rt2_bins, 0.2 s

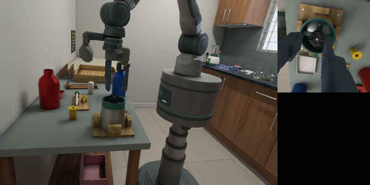R 518 219 988, 0 0 -100, 97 -24 0, 42. Base. Camera 633 806 1171, -35 -89 -31, -94 33 12

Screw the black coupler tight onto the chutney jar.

0 116 124 154 128 128 128 57 128 128 128
